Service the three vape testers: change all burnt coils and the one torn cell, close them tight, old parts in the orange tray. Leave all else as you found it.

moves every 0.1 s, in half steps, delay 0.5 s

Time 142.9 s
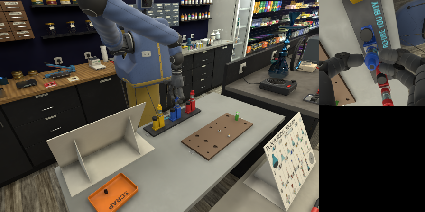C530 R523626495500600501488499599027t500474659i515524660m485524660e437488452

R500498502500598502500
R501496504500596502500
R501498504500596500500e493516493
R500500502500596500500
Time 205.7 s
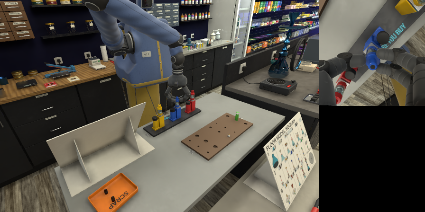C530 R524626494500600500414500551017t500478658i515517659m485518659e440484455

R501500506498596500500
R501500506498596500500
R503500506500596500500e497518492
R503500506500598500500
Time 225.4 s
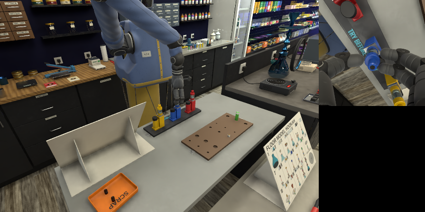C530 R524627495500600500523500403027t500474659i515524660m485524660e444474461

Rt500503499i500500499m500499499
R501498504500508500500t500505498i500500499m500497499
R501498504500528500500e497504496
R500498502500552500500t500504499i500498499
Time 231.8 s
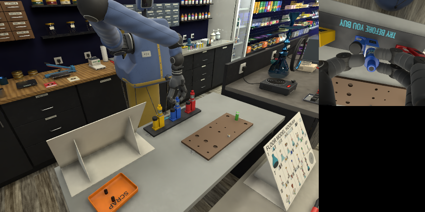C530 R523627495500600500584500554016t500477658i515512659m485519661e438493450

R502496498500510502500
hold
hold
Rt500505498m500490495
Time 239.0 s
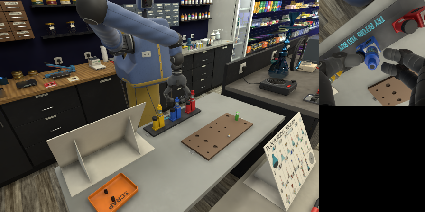C530 R523626495500600500600500503037t500470659i515529660m485529660e436494450

R460482468500526500500
R451486464500534500500
R449490464500538500500e429508500
R453494466498538502500e435506501
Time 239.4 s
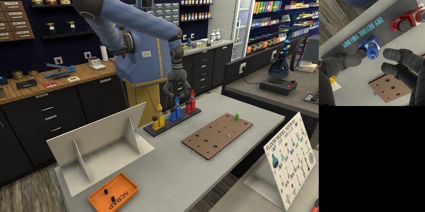C530 R522616494500600500600500500037t500470659i515529660m485529660e432487452

R456494467498536502500e437510501
R455496465498536502500e435516499
R451498462498536500500e431516502
R451504462500534500500e434518503
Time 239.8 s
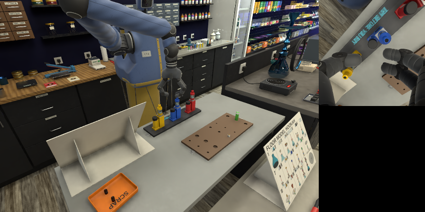C530 R511613485500600501596500474037t500470659i515529660m485529660e417488452

R463510472500524500500
R477518486498514502500
R491512495
R500502500
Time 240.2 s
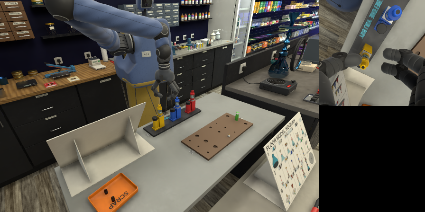C530 R501613476500600500586500449037t500470659i515529660m485529660e403491453

hold
hold
hold
hold
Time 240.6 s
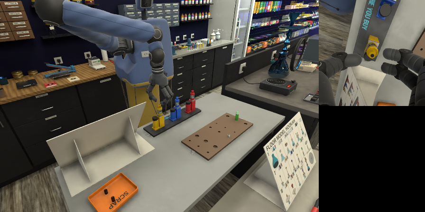C530 R496616473499600500581501441037t500470659i515529660m485529660e397493452

R501516504t500504500i500495500m500495500
R501534504500500498500
R501542504t500501500i500499500m500499500
R500536502t500501499i500498499m500499499
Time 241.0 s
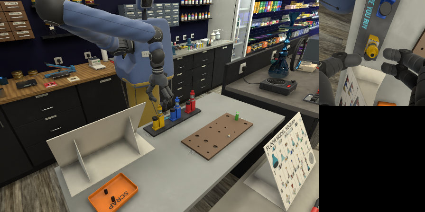C530 R496616473499600500581501441037t500470659i515529660m485529660e397493452

R500524502t500501500i500499500m500499500
R501514504t500501499i500497499m500497499
Rt500504498i500495499m500495499
R501500504t500501500i500499500m500499500
Ri500501501m500501501e496498503
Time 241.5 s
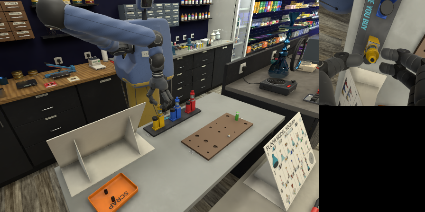C530 R496624473500600500581500441031t500472659i515525660m485526660e398499450

Rt500503501i500496501m500496501
Rt500504500
Rt500505500i500495500m500495500
Rt500499500i500498500m500495500
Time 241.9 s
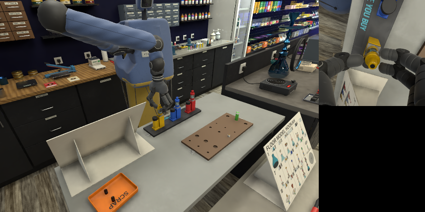C530 R496626473500600500581500441025t500475657i515522659m485522659e398501449

Rt500500499i500498499m500499499
Rt500504498i500496498m500497498
Rt500508497i500494497m500495497
Rt500506498i500495498m500496498
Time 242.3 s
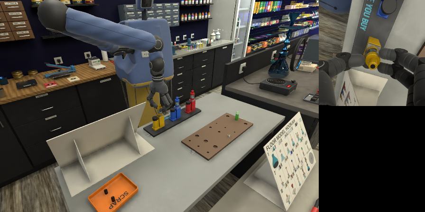C530 R496627473500600500581500441020t500477659i515519661m485520660e399500449

Rt500506497i500494497m500495498
hold
hold
Ri500494498
hold
R500494502
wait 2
R500496502500476500500t500506497i500493497
R500496502500450500500m500495498
R501496504500428500500e498496502
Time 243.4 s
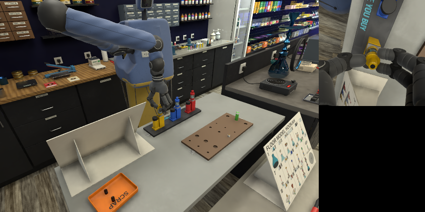C530 R496626473500600500581500441017t500478658i515518661m485518660e398500449

R501496504500412500500
R501496504500406500500e499492504
R501496504500406500500t500507497
R501496504500404500500t500508496i500493496m500494497e501490504
R501496504500404500500
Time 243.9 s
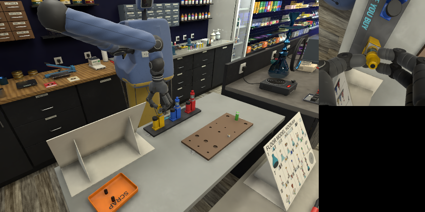C530 R496626473500600500593500463017t500478658i515519661m485517660e398499450

R501496504500406500500
R501496504500406500500i500493496e498494502
R501496504500404500500
R501496506498404500500e500492502
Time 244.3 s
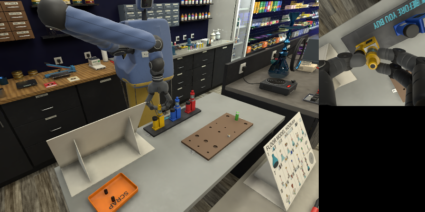C530 R496626473501600500595499531017t500478658i515518661m485518660e399497451

R499496506500406500500
R499496506500406500500e494492503
R499496504500406500500
R499496506500404498500e497492505
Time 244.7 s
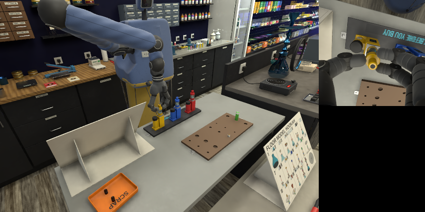C530 R496626472500600501552499585017t500478658i515518660m485518660e400495451

R499496506500404498500
R499494504500406500500
R499496504500406500500e499492504
R499496504500406500500
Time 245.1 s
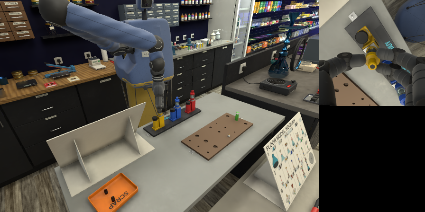C530 R496626472500600500484500599017t500478658i515517660m485517660e401493452

R499496504500406498500
R499496504500404498500e495494505
R497496505500404498500
R499496504498404500500e501490504
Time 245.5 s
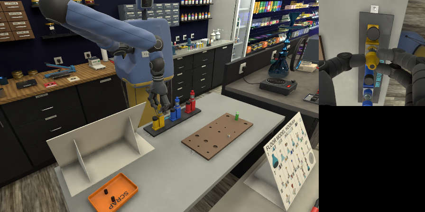C530 R496626473500600501418500557017t500478658i515517660m485517660e401491453

R498496502500406500500
R498496502500406500500e496492503
R498496502500406498500
R498496502500406498500e497492505
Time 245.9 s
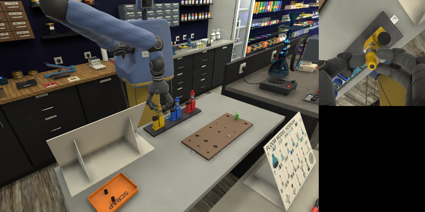C530 R496626473500600501401500489017t500478659i515517660m485517660e402489454

R498496502500406500500
R498496502500410500500e489512496
R498496502500422500500e480532487
R498496502500440500500t500505498i500497499m500497499
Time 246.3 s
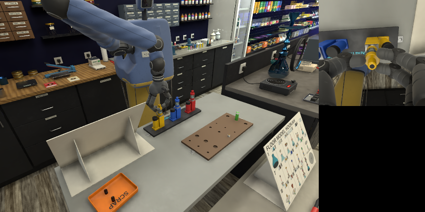C530 R496626473500600500426500433017t500478659i515517660m485517660e403487454

R498496502500466500500t500501500i500499500m500499500
R500496502500494500500t500499500i500501500m500501500
R500496502500526500500t500497500i500503500m500503500
R500496502500556500500t500496499i500504499m500504499
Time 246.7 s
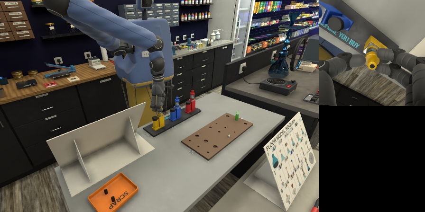C530 R496626473500600500491500400017t500478659i515517660m485517660e402488454

R500498502500580500500t500496499i500504499m500504499e491512495
R501498504500594500500m500503500
R501498504500596500500
R501498504500596500500t500501500i500502500m500502500e493516497
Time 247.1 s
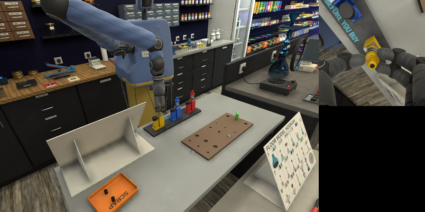C530 R496626473500600500502500400019t500476659i515518660m485518661e402489453

R501498504500596502500t500502500m500502500
R503496504500598502500e495510497
R502496502498598500500
R500498502498596500500e491512495
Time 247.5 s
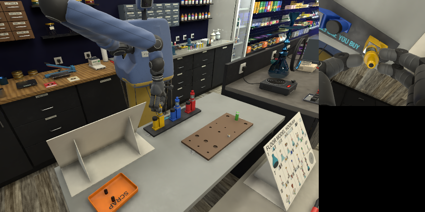C530 R496626473500600500444500417027t500472658i515522659m485522660e400492452

R501498504500596500500
R501498504500598500500e493512497
R500498502500596502500
R500498502500596502500
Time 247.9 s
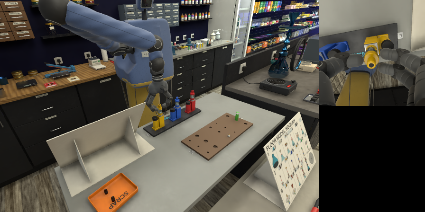C530 R496626473500600500401500484027t500474658i515524660m485524660e400494452

R500498502500596500500t500501501e493514497
R501498504498596500500
R501496504498598500500
R503498504500598500500e493512497
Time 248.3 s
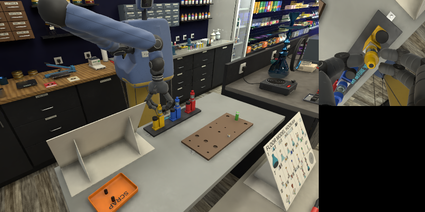C530 R496626473500600500416500553028t500474658i515524660m485524660e399495451

R500498502500596502500t500500499
R500498502500596502500
R501498504500596500500e489514496
R501498504500598500500
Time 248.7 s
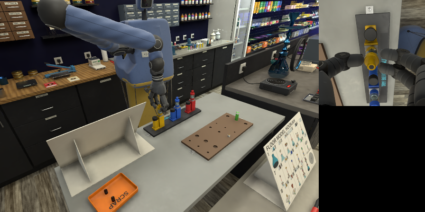C530 R496626473500600500464500593027t500474659i515524660m485524660e399498450

R503496504500598500500e493510497
R502496502500596500500
R500496502500598500500e492510499
R500498502500596502500
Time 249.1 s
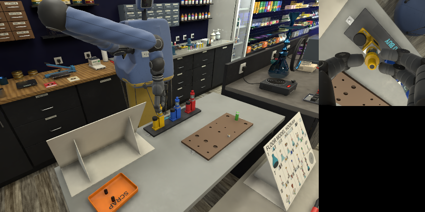C530 R496626473500600500535500594027t500474658i515524660m485524660e398500450

R501498504500596502500
R501498504498598500500e493514497
R500498502498596500500
R500498502500586500500e494508499
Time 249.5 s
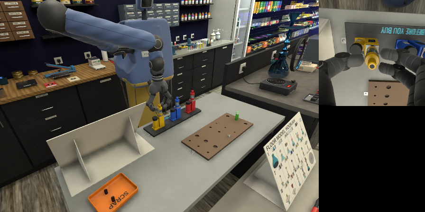C530 R496626473501600500589499546027t500474658i515524660m485524660e397501449

R501498504500572500500t500502500i500498500m500498500
R503496504500550500500t500505500i500496500m500495500
R500498502500526500500
R500498502500512500500t500504500i500496500m500495500
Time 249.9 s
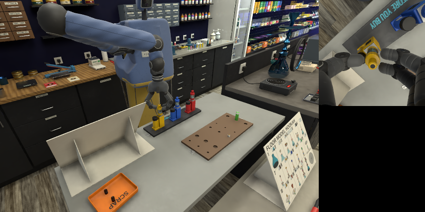C530 R496626473500600500597500476027t500474658i515524660m485524660e397503448

Rt500498500i500496500m500495500
Ri500501500m500495500
Rt500501499i500500499m500500499
R501498504500498500500t500505498i500498499m500499499
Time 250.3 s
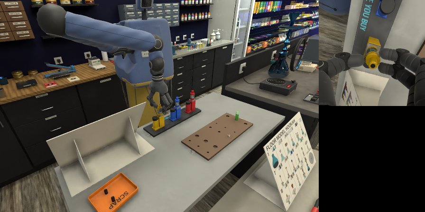C530 R496626473500600500576500435022t500477659i515522660m485521660e397504448

R501498504500480500500t500506497i500496498m500498498
R501498504500458500500t500504499i500497500m500498499e498496502
R503498504500432500500i500497499
R503496504498414500500t500504499i500496499m500497499
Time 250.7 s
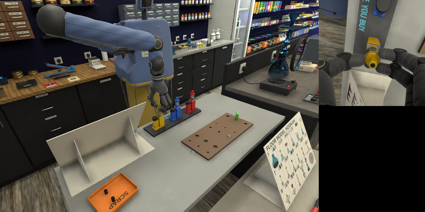C530 R496626473500600500574500432020t500476659i515520660m485517661e397504448

R502496502500406500500t500505498m500496498e496494503
R503496504500402500500i500496498
R501496504500402500500t500506497i500495497m500495497e496494503
R501496504500404500500
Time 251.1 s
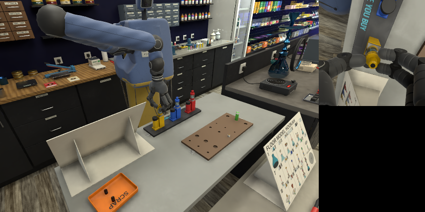C530 R496626473500600501586500450018t500478658i515520660m485518660e397503448

R501496506500402500500t500507497i500494497m500494497e498494502
R501496506500402498500i500494498
R501496506500404498500e497492505
R499496506500404500500
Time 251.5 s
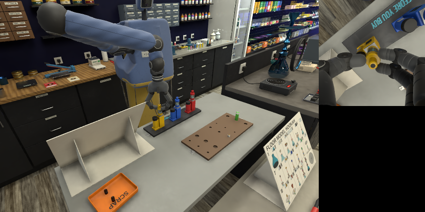C530 R496626473500600500598500518017t500478658i515519660m485518660e398502449

R499496506498404500500
R499496506500402500500e496494503
R499496506500402498500
R499496506500402498500e497492505
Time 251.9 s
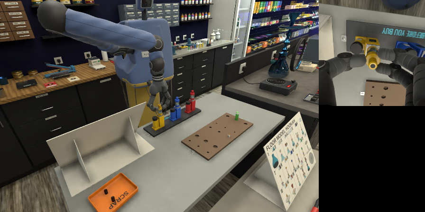C530 R496626472501600501561499579017t500478658i515519659m485517660e398500449

R497496507500402500500
R497496507500404500500
R497496505500404498500e490498504
R497496505500404498500
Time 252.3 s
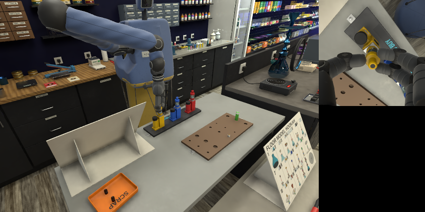C530 R496626472500600501494499600017t500478658i515519660m485517660e399498450

R497496505500402500500e494492503
R497496505500402500500
R496496503500402500500e495492505
R496496503500404500500
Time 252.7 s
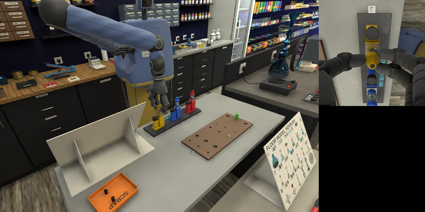C530 R496626473500600500423500563017t500478658i515518660m485516660e400496451

R496496503502404500500e492494503
R496496503502404500500
R498496502500404498500e495492505
R498496502500404500500
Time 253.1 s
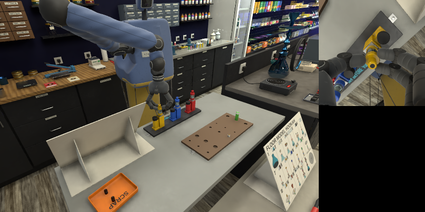C530 R496626473500600500400500495017t500478658i515518660m485516660e401494452

R498496502500404500500
R498496502502406500500e494496503
R498496502502418500500
R498496502500436500500t500505499i500496498m500497498
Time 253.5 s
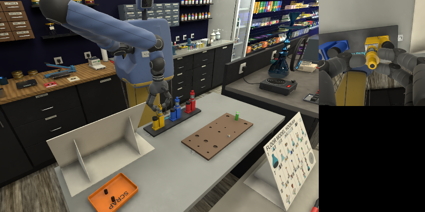C530 R496626473500600500422500437017t500478658i515518660m485516660e401491453

R498496502500460500500t500501500i500499500m500499500
R500496502500488500500t500499500i500501500m500501500
R500498502500520502500t500497500i500502500m500502500e498502498
R500498502500550502500t500496500i500504500m500504500
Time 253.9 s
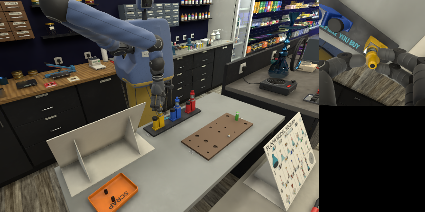C530 R496626473500600500488500401017t500478658i515519660m485516660e401490453

R500498502500576500500i500504500m500504500e494508499
R500498502498592500500t500497500
R501496504498596500500t500500499m500504500
R501498504500598500500t500501500i500501500e489518494
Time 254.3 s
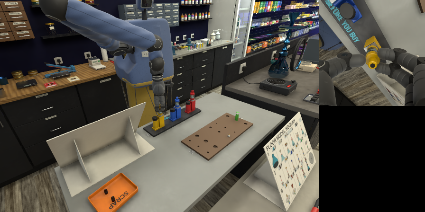C530 R496626473500600500499500400020t500476659i515520660m485518661e401490453

R501498504500598500500
R502498502500596502500m500501499e495512495
R502498502500596502500
R500498502500596500500e491512497
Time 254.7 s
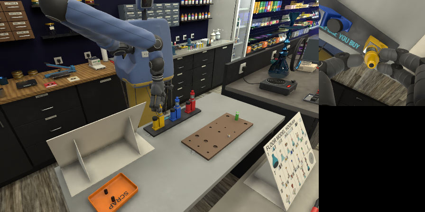C530 R496626473500600500448500415027t500473659i515523660m485521661e401491453

R501498504500596500500
R501496504500598500500
R500498502498598500500e493512495
R500498502498596502500
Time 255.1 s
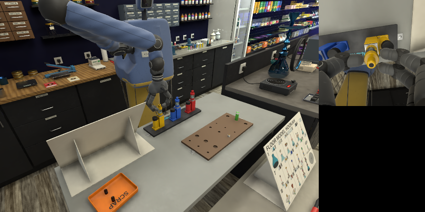C530 R496626473500600500402500480027t500474659i515524660m485524660e400494452

R501498504500596502500e495510497
R501498504500596500500
R501496504500598500500e491512497
R501496504500598500500
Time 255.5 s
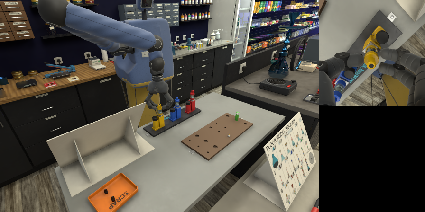C530 R496626473501600500409501542027t500474659i515524660m485524660e399496451

R502498502500598500500
R500498502500596502500e495512497
R500498502500596502500
R503496504498598500500e493510497
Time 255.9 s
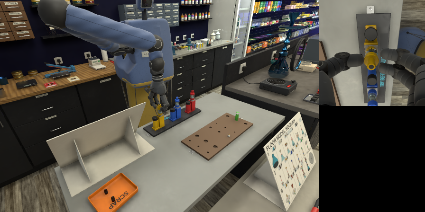C530 R496626473500600500469500595027t500474659i515524660m485524660e399497450

R501498504498596500500
R501498504500596500500e494508499
R500498502500596500500
R500496502500598500500
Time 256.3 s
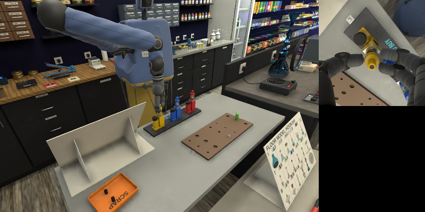C530 R496626473500600500532500595027t500474659i515524660m485524660e398499450

R500498502500596500500e493516497
R501498504500596502500
R503498504500596502500e495510497
R503498504500590500500
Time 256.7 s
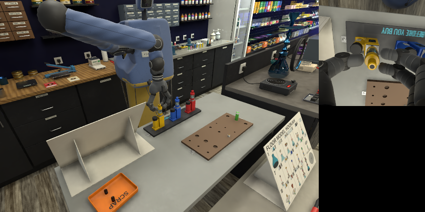C530 R496626473500600500587500550027t500474659i515524660m485524660e398501449

R500498502500576500500t500501500i500499500
R500496502500554500500t500505500i500495500m500495500e494506499
R500496502498530500500
R503498504498512500500t500505500i500495500
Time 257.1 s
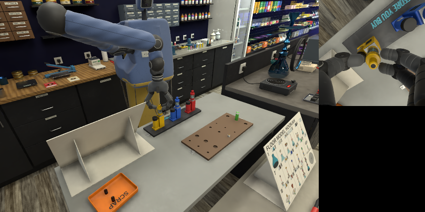C530 R496626473500600500596500471027t500474659i515524660m485524660e398503448

R503498504500504500500t500499499i500499500m500495500
Rm500495500
R500498502t500500499i500499499m500501500
Rt500504498i500497498m500500499
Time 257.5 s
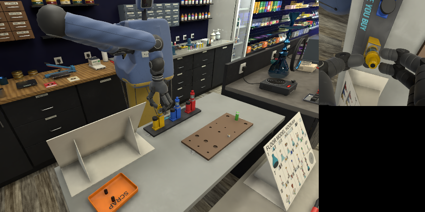C530 R496626473500600500575500434021t500477659i515521660m485521660e397504448

Rt500506497i500495498m500498498
R501498504500494500500t500504499i500497499m500498499
R501498504500474500500
R500496502500452500500t500504499i500496499m500497499
